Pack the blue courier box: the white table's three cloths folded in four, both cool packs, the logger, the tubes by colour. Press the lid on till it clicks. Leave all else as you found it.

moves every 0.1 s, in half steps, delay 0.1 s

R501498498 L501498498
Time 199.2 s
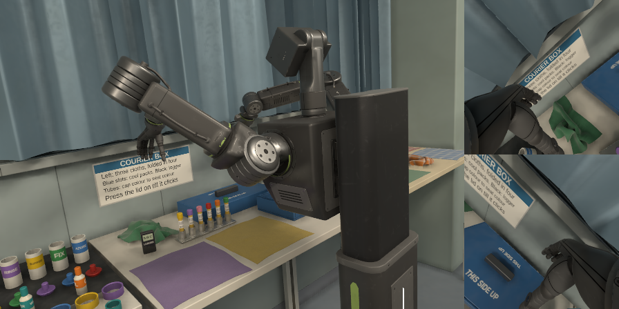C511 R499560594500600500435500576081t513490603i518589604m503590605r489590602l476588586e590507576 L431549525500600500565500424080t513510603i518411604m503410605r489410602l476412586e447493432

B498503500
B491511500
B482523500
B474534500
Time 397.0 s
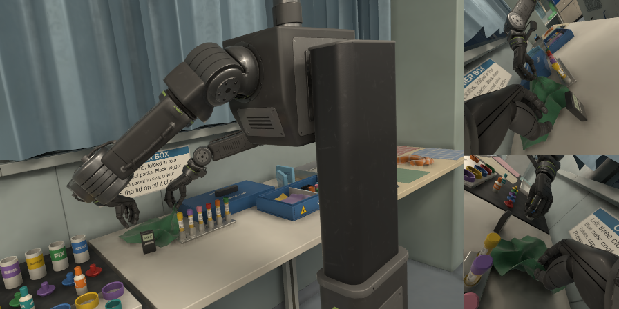C511 R440597538491600499402491485000t514539601i518551605m503551605r489546602l477547592e539535544 L410596505507599509437512423014t513474604i518447605m504447605r490447602l477445592e429538424

L545492530503524497500
L544494528503522497500
L546500528503520497500
L546506526503518497500
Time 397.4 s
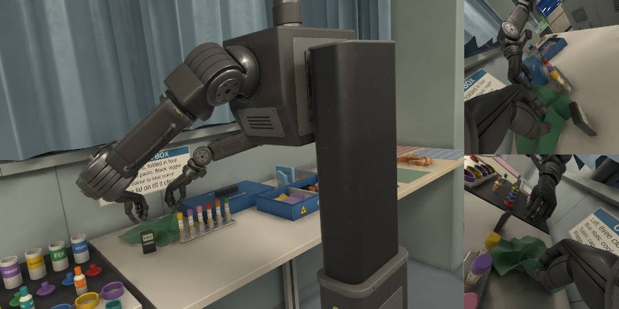C511 R440597538491600499402491485000t514539601i518551605m503551605r489546602l477547592e539535544 L417595510510599509428514432014t513474604i518447605m504447605r490447602l477445592e430539429

L549516525503516497500
L549522523503514497500
L546530520503512497500
L541534517503510497500
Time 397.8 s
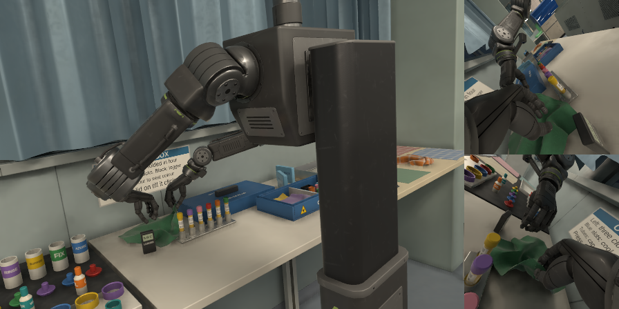C511 R440597539491600499402491485000t514539601i518551605m503551605r489546602l477547592e539535544 L424599514513599510423516438014t513474604i518447605m504447605r490447602l477445592e432541434

L529538512502508499500
L521540506500506500500
L511544503500504500500
L509546501500504500500
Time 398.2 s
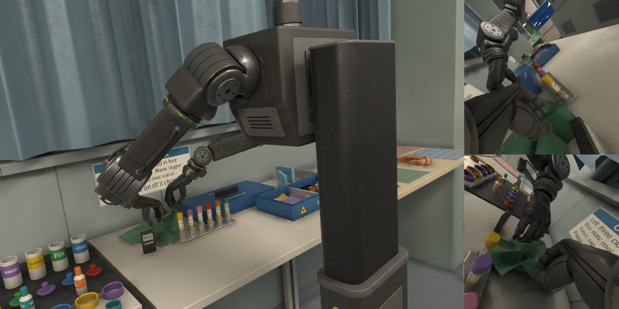C511 R440597539491600499402491485000t514539601i518551605m503551605r489546602l477547592e539535544 L427605515514599510421517441014t513474604i518447605m504447605r490447602l477445592e435543438

L506548500
L506548500
L504542499
L504532499
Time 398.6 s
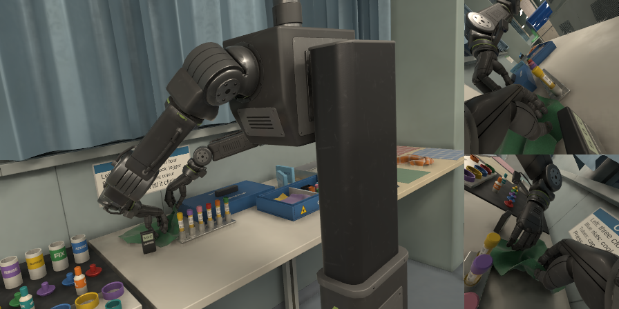C511 R440597539491600499402491485000t514539601i518551605m503551605r489546602l477547592e539535544 L428613515514598510420518442014t513474604i518447605m504447605r490447602l477445592e438544443

L504518499
hold
hold
hold
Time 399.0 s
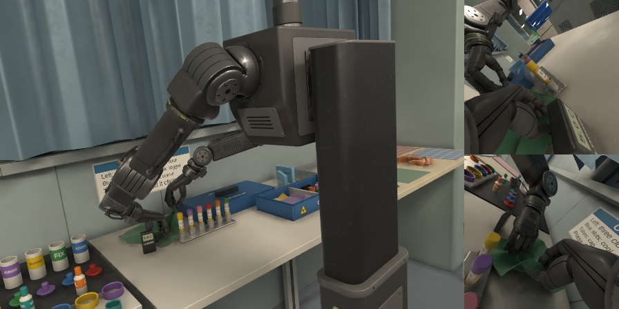C511 R440597539491600499402491485000t514539601i518551605m503551605r489546602l477547592e539535544 L428615515514599510420517442014t513474604i518447605m504447605r490447602l477445592e439544445

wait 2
L502500499
hold
L504502499
hold
L503502497
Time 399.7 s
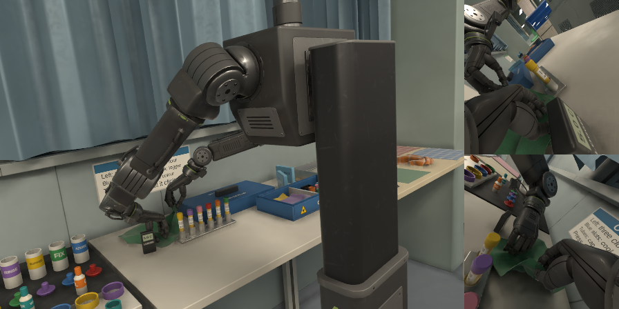C511 R440597539491600499402491485000t514539601i518551605m503551605r489546602l477547592e539535544 L428616516514598510420517442014t513474604i518447605m504447605r490447602l477445592e440544446

hold
L504502499
hold
R502498499 Lt500498500i500501500r500504500l500504500
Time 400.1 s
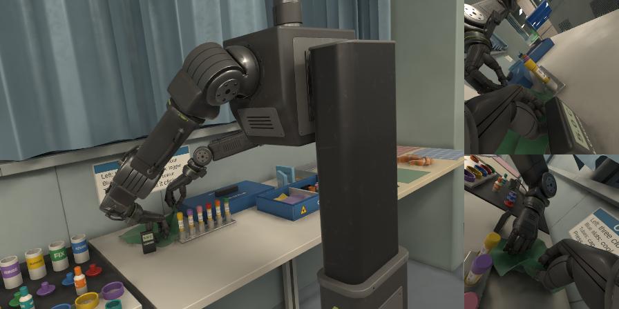C511 R440597539491600499402491485000t514539601i518551605m503551605r489546602l477547592e539535544 L428616516514599510420517442014t513474604i518447605m504447605r490447602l477445592e440544446

Lt501493498i500504499m500502499r500506500l500505500
Lt501489497i500506498m500503499
Lt501492498l500502500
Lt500497499i500502500l500501500
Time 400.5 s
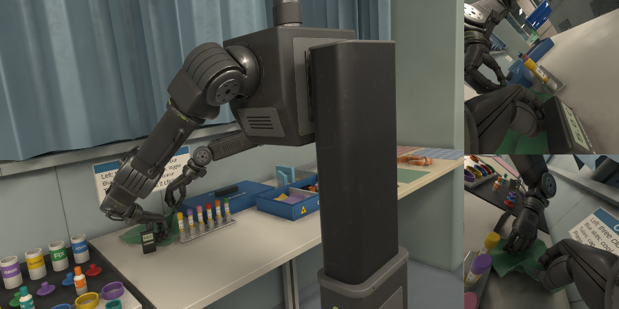C511 R440597539491600499402491485000t514539601i518551605m503551605r489546602l477547592e539535544 L428617516514599510420517442001t514464602i518453603m504449604r490452602l477450592e440544446

Lt499510503i500495502m500498501r500495500l500495500
Lt499510503
L501500498t499507502i500497501m500499501r500497500l500497500
L501504498
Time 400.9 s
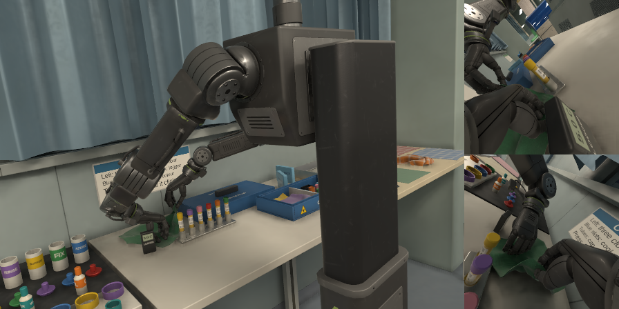C511 R440597539491600499402491485000t514539601i518551605m503551605r489546602l477547592e539535544 L428616516514599510420517442010t513471604i518448605m504448605r490448602l477446592e440544446

L498504501t500504501
L492502507500496500500
L486502515500492500500t499505502
L479502521500488500500t498506502
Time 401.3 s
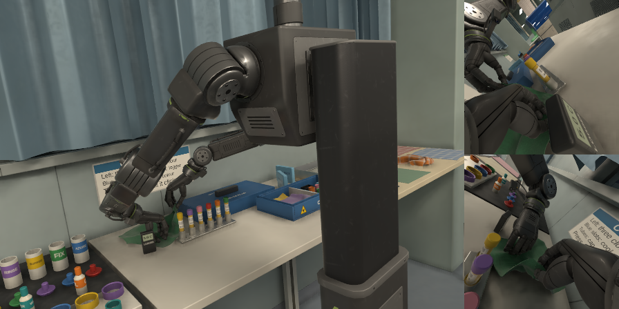C511 R440597539491600499402491485000t514539601i518551605m503551605r489546602l477547592e539535544 L427617517514598510421517441008t514470604i518448605m504448605r490448602l477446592e440543449

L476502524500484500500t497507502
L475502522500482500500t497508502
L475502514500480500500t497509502
L473502506500476500500t496509502
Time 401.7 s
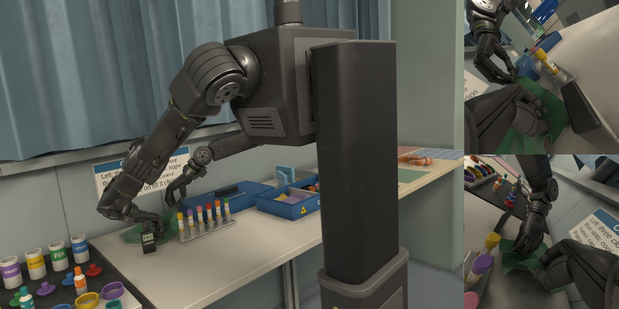C511 R441597539491600499402490485000t514539601i518551605m503551605r489546602l477547592e539535544 L423616521513598512427518434009t514470604i518448605m504448605r490448602l477446592e442538459

L470502499500476500500t496509501
L470504490500478500500t496510501
L472504483500480500500
L475504480500482500500t498510502
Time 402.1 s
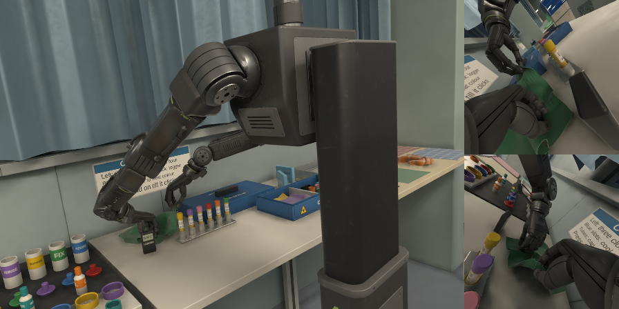C511 R441597539491600499402490485000t514539601i518551605m503551605r489546602l477547592e539535544 L418616521512598513435518426010t512471604i518448605m504448605r490448602l477446592e442536460

L480504481
L489504485500492500500t499511502
hold
hold
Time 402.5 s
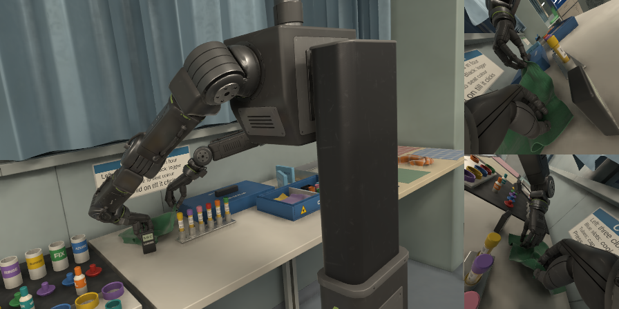C511 R441597539491600499402490485000t514539601i518551605m503551605r489546602l477547592e539535544 L415616519511598514439518423010t512471604i518448605m504448605r490448602l477446592e441536459

Lt499512502
Lt500513502
hold
Lt500513503
hold
Lt500513503e510482533
L504506493498498501500
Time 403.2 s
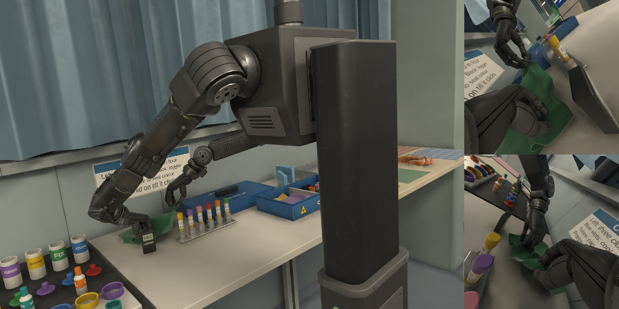C511 R441597539491600499402490485000t514539601i518551605m503551605r489546602l477547592e539535544 L414616519511598514440518422010t512471604i518448605m504448605r490448602l477446592e441535460

Lt500514502
L505506494498498501500
Lt500514502
Lt500514502
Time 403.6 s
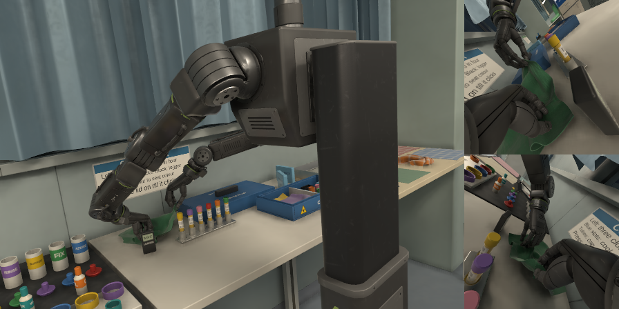C511 R441597539490600499402490485000t514539601i518551605m503551605r489546602l477547592e539536544 L414616519511599513440517422011t512472605i518448605m504448605r490448602l477446592e442532465

hold
L503508491t500514501
hold
hold
hold
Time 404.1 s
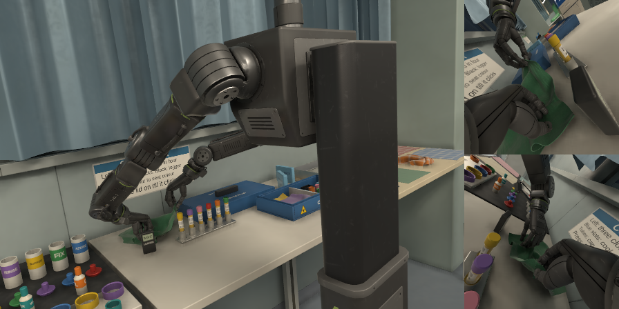C511 R441597539491600499402490485000t514539601i518551605m503551605r489546602l477547592e539536544 L414616519511599513440517422012t512474604i518448605m504448605r490448602l477446592e442532465

Re496494501 Lt500514502i500499500m500499500r500499500l500499500
hold
hold
hold
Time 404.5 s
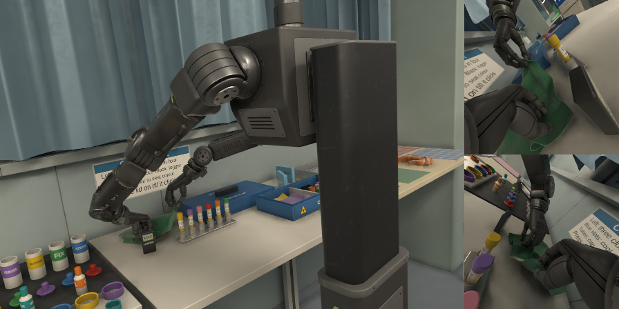C511 R441597539491600499402490485000t514539601i518551605m503551605r489546602l477547592e539535545 L414616519511599513440517422013t512474604i518448605m504447605r490447602l477445592e442533464

Lt500514502
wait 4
L502508493t501515502e498510492
Le498510492
hold
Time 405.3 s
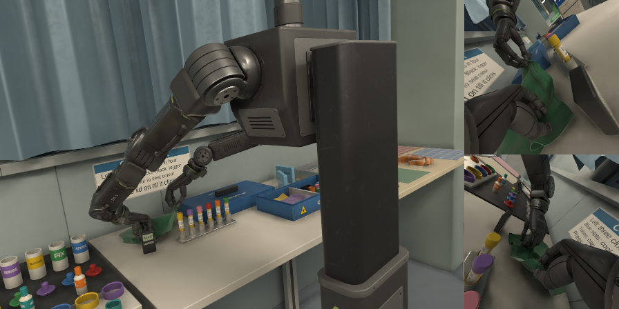C511 R441597539491600499402490485000t514539601i518551605m503551605r489546602l477547592e539535545 L414616519511599513440517422014t513474604i518448605m504447605r490447602l477445592e442533464

Lt500514502
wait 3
L502506493
L499502496502498499500t499514502
L493494498504498499500e488526462
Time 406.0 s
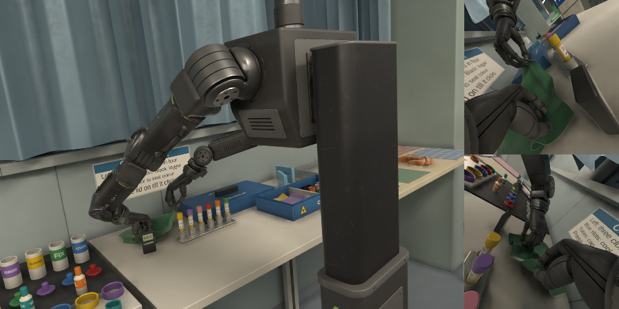C511 R441597539491600499402490485000t514539601i518551605m503551605r489546602l477547592e539535545 L414616520511599513440517422014t514474604i518448605m504447605r490447602l477445592e442533464

L492486500505498496500e482534443
L492474500505498496500t497511502e477542423
L497462497507500496500t498505501e476542413
L504446493t499495500e476538407
